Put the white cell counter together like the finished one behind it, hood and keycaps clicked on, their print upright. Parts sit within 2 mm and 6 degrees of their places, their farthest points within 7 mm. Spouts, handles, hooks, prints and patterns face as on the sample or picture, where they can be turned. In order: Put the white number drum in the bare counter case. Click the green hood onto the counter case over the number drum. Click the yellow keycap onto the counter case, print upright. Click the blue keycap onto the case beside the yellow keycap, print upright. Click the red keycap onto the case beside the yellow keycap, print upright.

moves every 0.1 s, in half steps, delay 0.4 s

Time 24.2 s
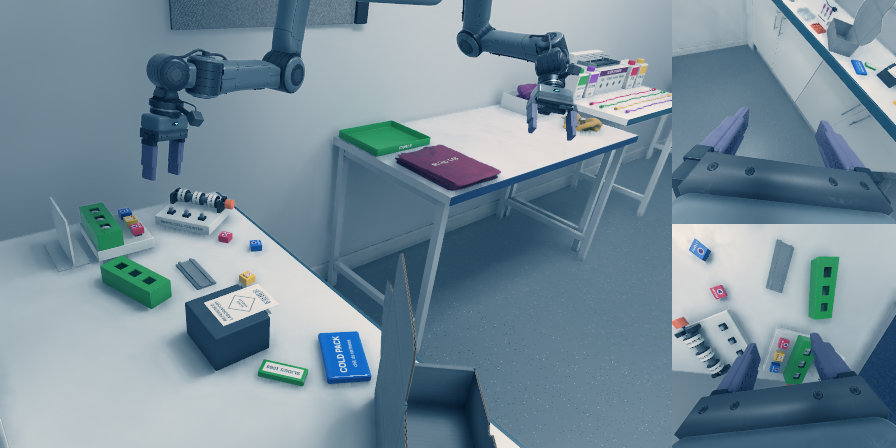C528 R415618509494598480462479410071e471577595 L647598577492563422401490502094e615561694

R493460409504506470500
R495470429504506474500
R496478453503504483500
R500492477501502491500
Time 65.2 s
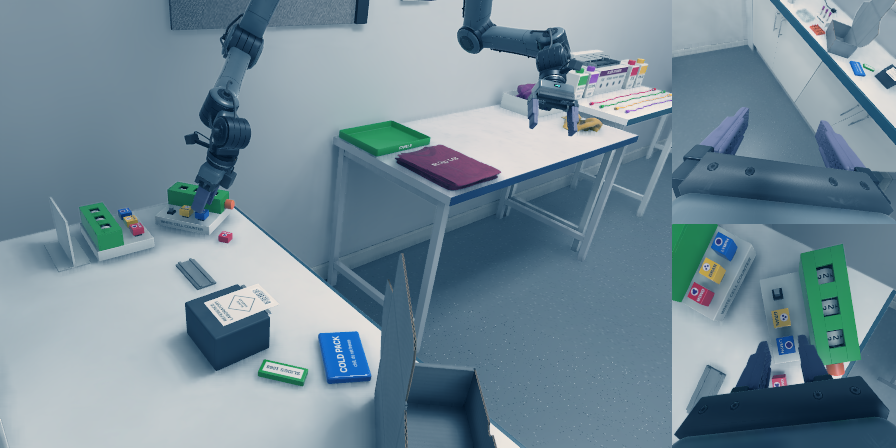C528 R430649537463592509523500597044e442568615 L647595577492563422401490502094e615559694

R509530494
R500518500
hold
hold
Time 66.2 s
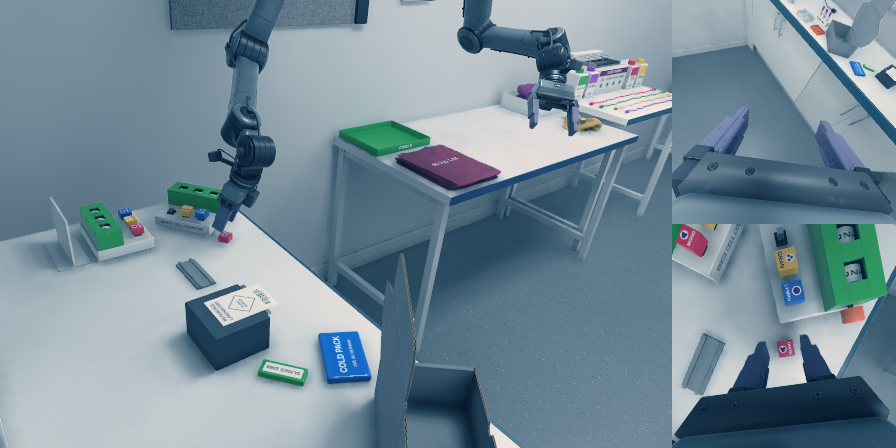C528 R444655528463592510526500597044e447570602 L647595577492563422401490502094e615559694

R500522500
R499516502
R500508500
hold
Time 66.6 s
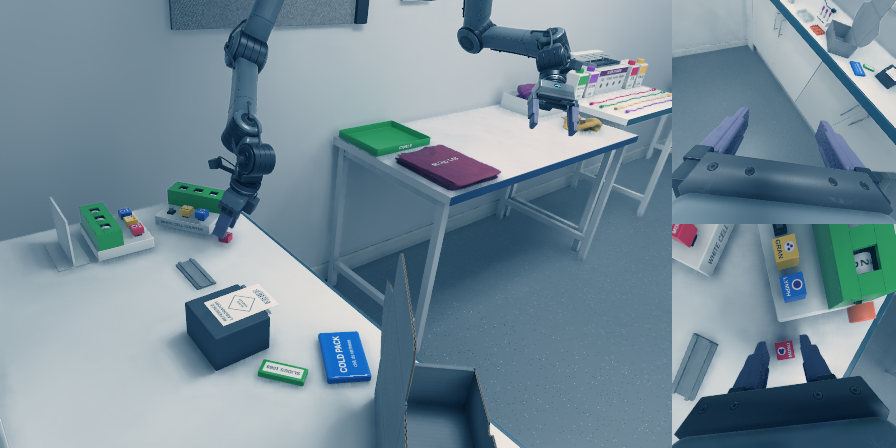C528 R445661528463592510525500597044e447569600 L647595577492563422401490502094e615559694

hold
R500500500500500500460
R500500500500500500460
R500500500500500500460
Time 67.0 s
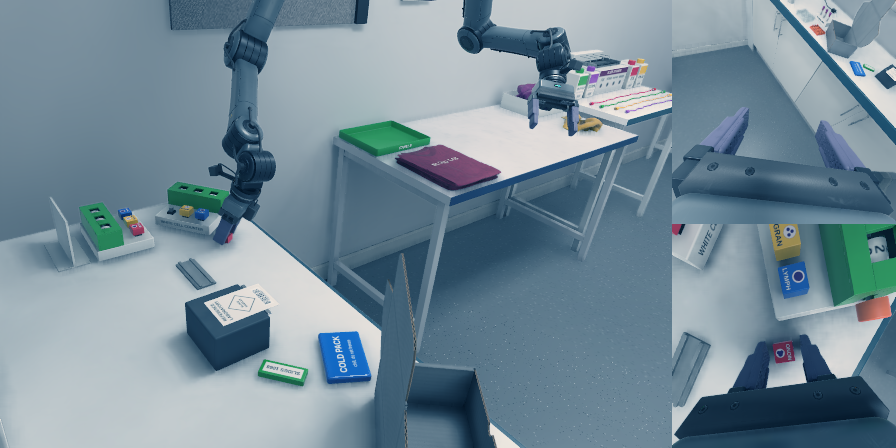C528 R445664528463592510525500597044e447569598 L647595577492563422401490502094e615559694

hold
R500500500500500500460
R500500500500500500473
hold
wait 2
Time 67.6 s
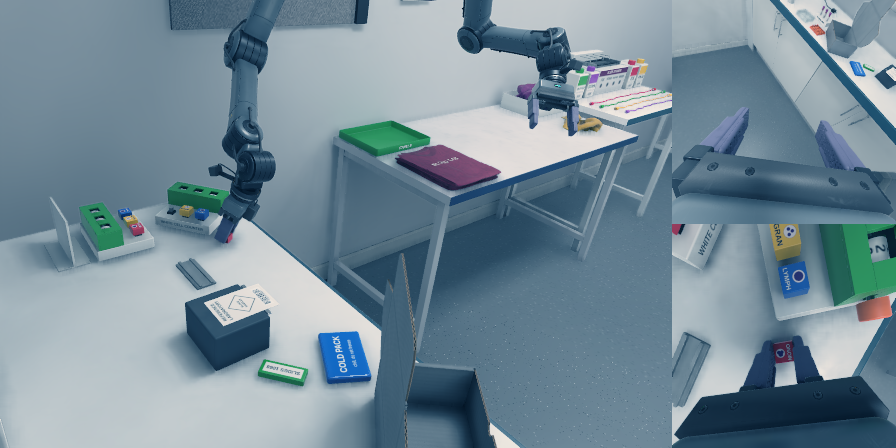C528 R445664528463592509525500597026e447569598 L647595577492563422401490502094e615559694

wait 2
R500470500500504500500
R497442501496508500500
R486436503482524498500
R480444506472542497500
R477460507467550496500
R475474506465552495500
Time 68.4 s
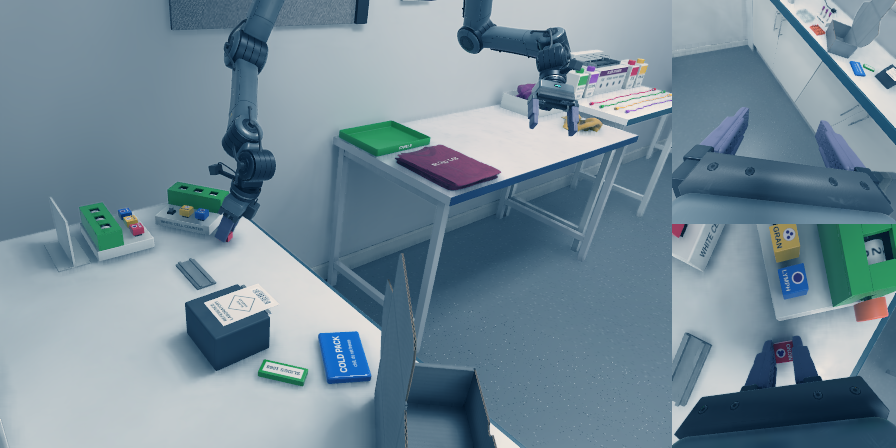C528 R445663528463592510526500597025e447569599 L647595577492563422401490502094e615559694

R475486506466552493500
R477492507468550492500e515502549
R478494505469550490500e526504546
R477496507470552488500e531506541
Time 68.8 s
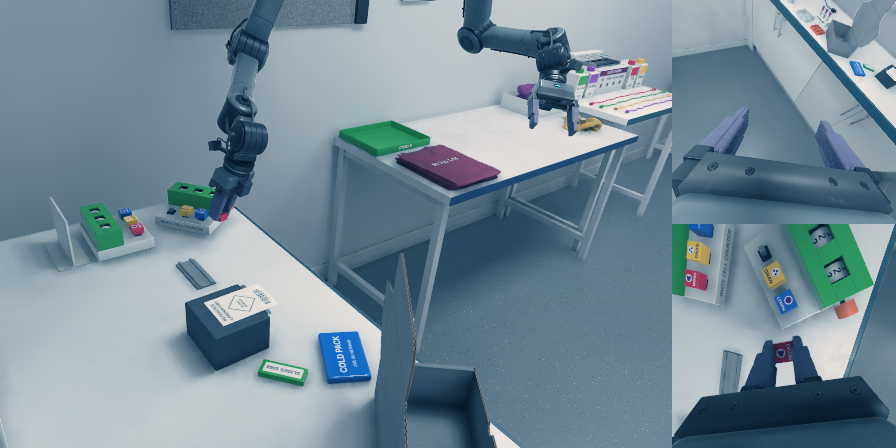C528 R441649529466594502551516584025e446570612 L647595577492563422401490502094e615559694

R475496506472552485500e540508534
R477496507473552483500e553512528
R477498507476552483500e568514516
R479498508479552480500e576516502
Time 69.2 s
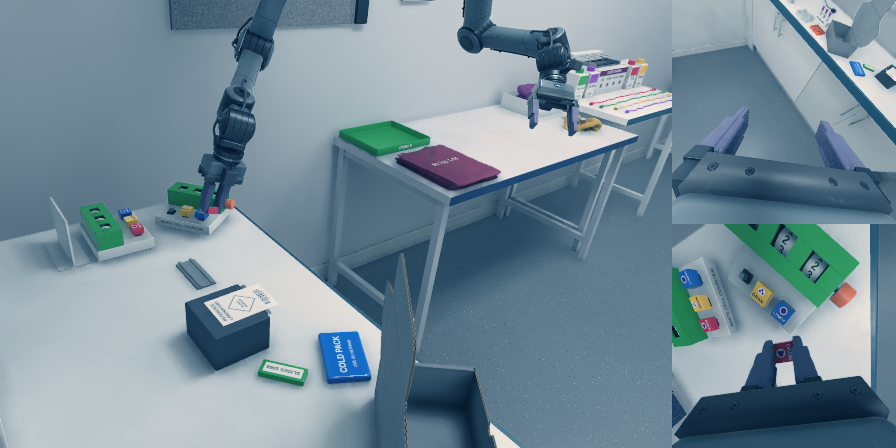C528 R436647530471595491580529552025e450571623 L647595577492563422401490502094e615558694

R478496505481552477500e579514486
R477496507484552476500
R478496510488554474500
R479498511493554472500
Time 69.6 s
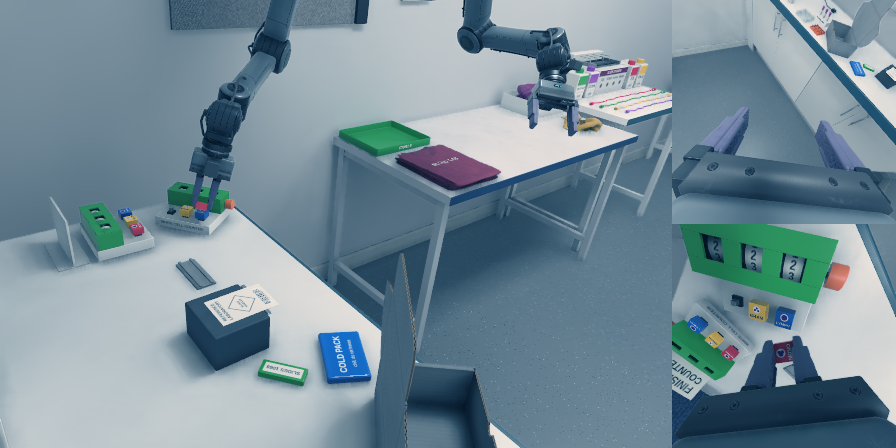C528 R431646532476596482595526515025e462573628 L647595577492563422401490502094e615558694

R479498511496552472500
R479498511499552471500
R481498512502552471500
R480496509504552470500
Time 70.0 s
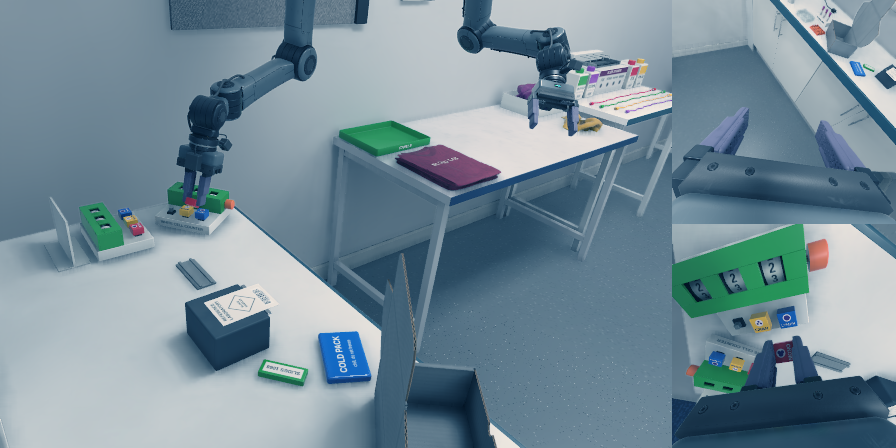C528 R425645534487596477594505467025e479576622 L647595577492563422401490502094e615558694

R479496511510552469500
R479496511513552471500
R479496511515550472500
R480496513516550470500
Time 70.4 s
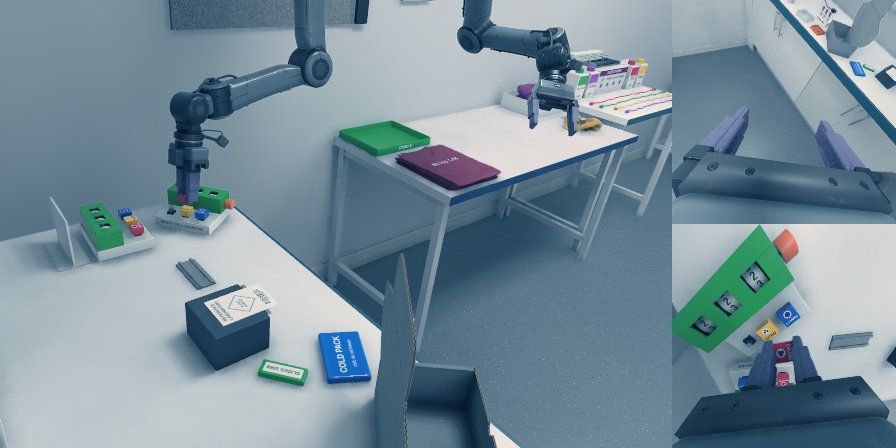C528 R421645536500597477573485433025e489576606 L647595577492563422401490502094e615558694

R478496512518550471500
R481498512521550473500
R481500512523548474500
R482504510522544476500
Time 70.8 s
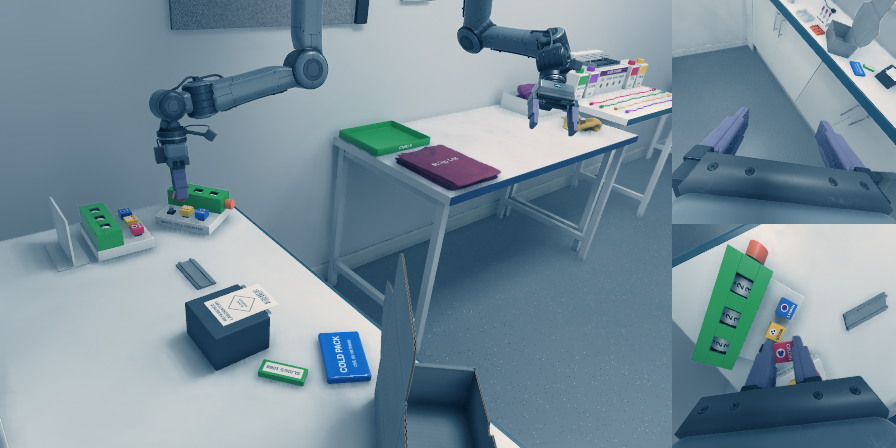C528 R417644539515597483536478409025e485574594 L647595577492563422401490502094e615558694

R487514506518532483500
R492526505511518490500
R498530503505508496500
R499526502
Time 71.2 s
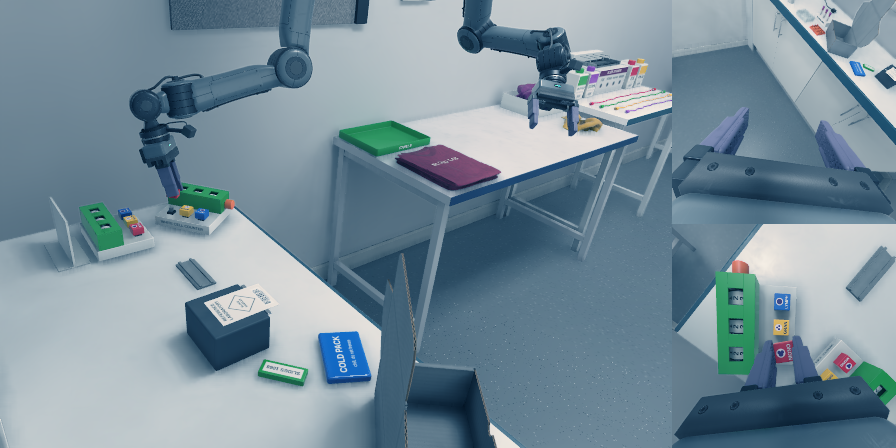C528 R413644542531595489495490401025e474573588 L647595577492563422401490502094e615558694

R500516500
hold
hold
hold
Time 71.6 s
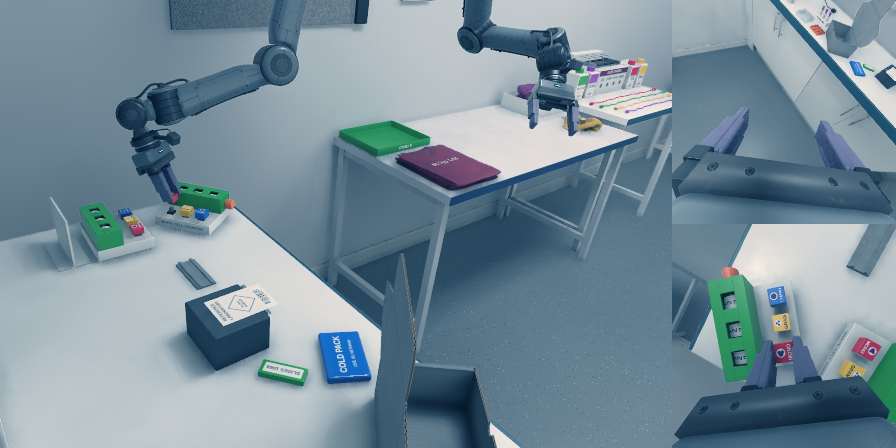C528 R411649543538592491477500403025e467572586 L647595577492563422401490502094e615558694

hold
R500502500
R500508500
R500512500
R498512499
R498510499
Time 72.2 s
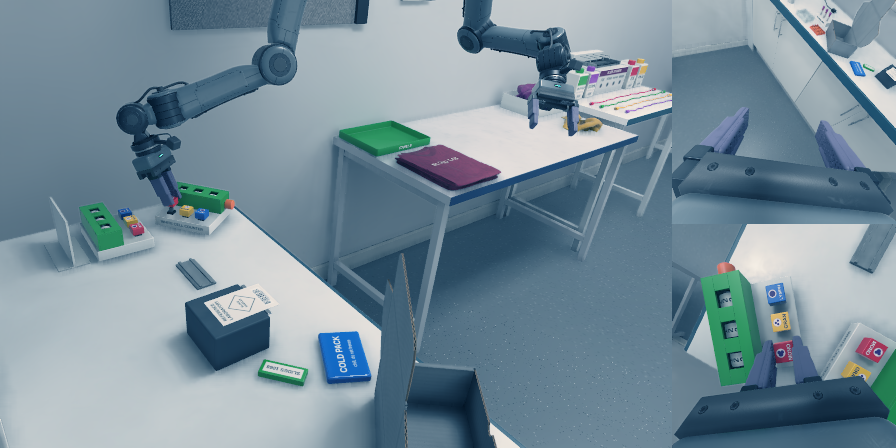C528 R411651543538592491478500403025e467571586 L647595577492563422401490502094e615558694

R500510500
R502512501
R500512500
R502510501
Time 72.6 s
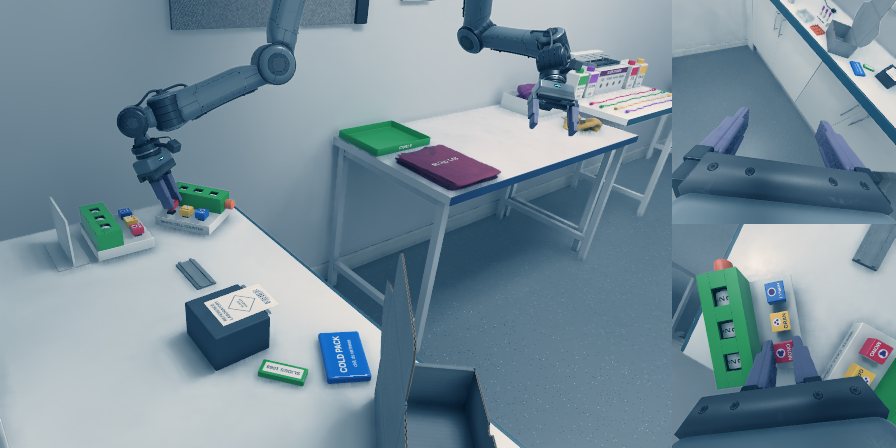C528 R410653543538592491478500403025e466571585 L647595577492563422401490502094e615558694

R503512502
R505516503
R507518504
hold
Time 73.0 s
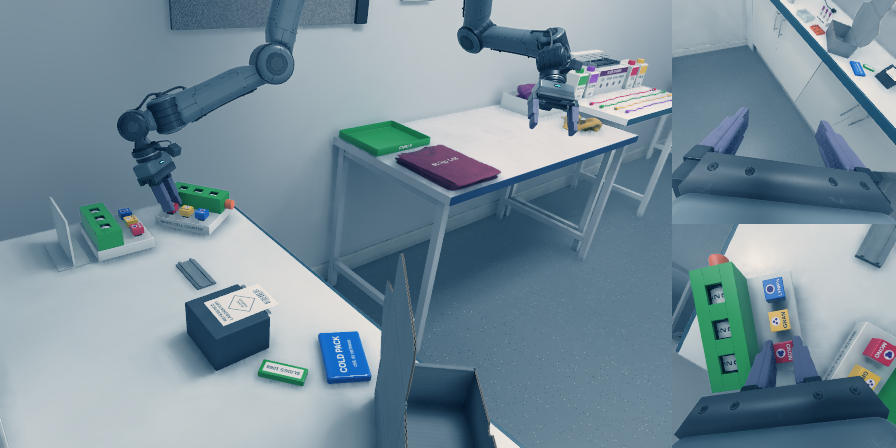C528 R411655543538592491478500403025e465571585 L647595577492563422401490502094e615558694

hold
R503510502
R500502500499500502510
R500500500500500500506
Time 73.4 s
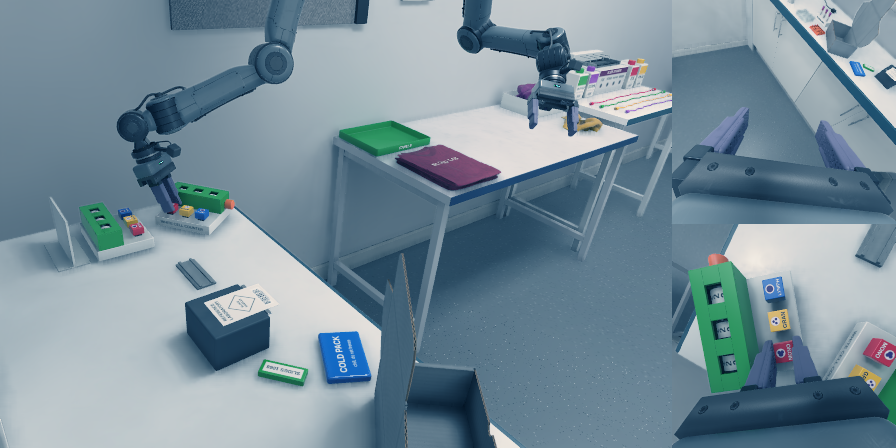C528 R410655543538592492478500403025e465571585 L647595576492563422401490502094e615558694

hold
hold
hold
hold
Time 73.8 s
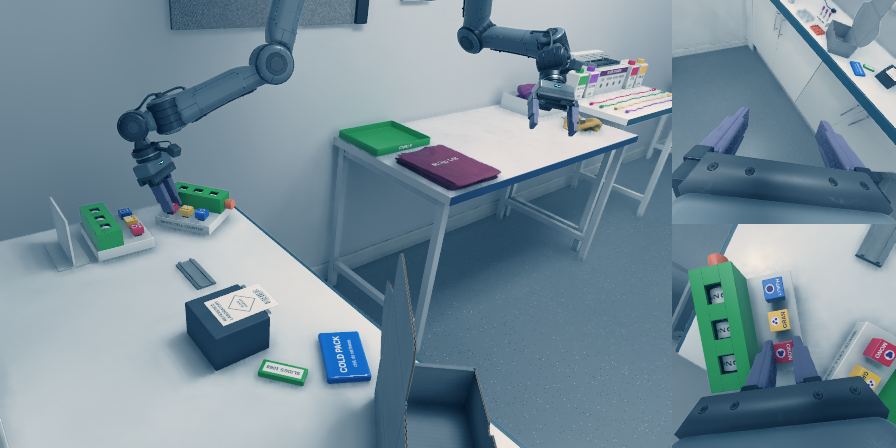C528 R410655543538592492478500403025e465571585 L647595577492563422401490502094e615559694

R500496500
R500476500
R502452501499500502500
R506436506498500508500
R510432514497502517500
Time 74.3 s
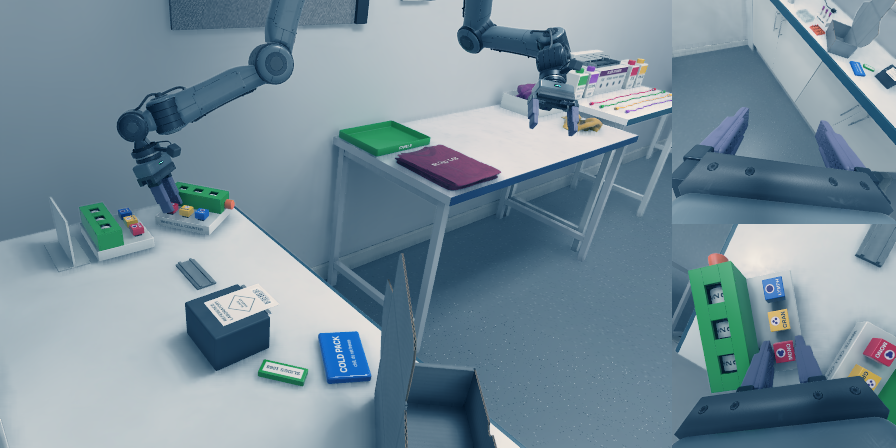C528 R410655543538592492478500403031e465571585 L647595577492563422401490502094e615558694

R517448522494502525500
R522466525492502528540
R522476525492504528540
R519480523491504525540
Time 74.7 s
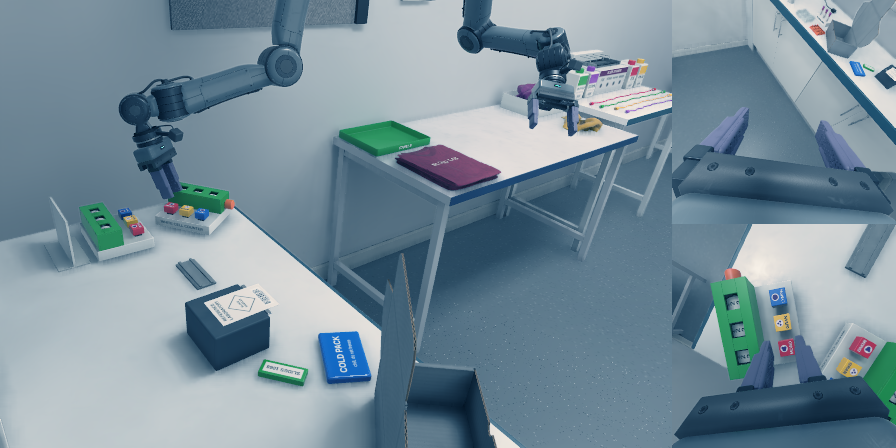C528 R411644544533594490477498403031e470572587 L647595577492563422401490502094e615558694

R511486516494502517540
R507492511497500512540
R502496504499500506527
hold
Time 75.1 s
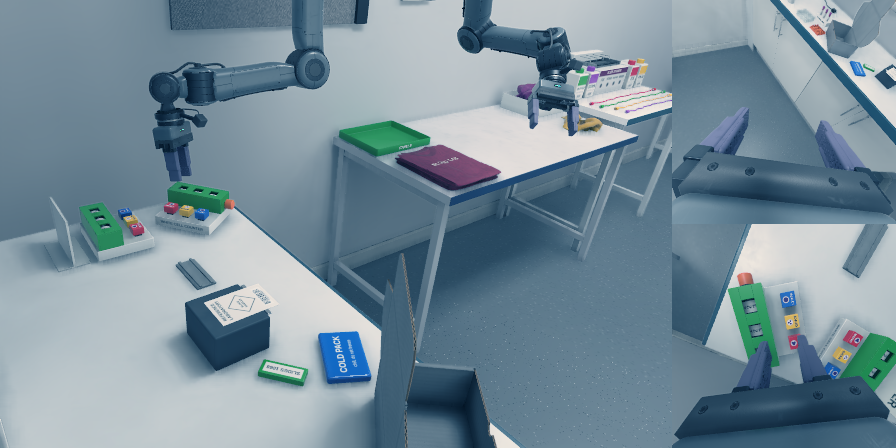C528 R416636549513598484476488404045e486575598 L647595577492563422401490502094e615558694

hold
hold
hold
hold
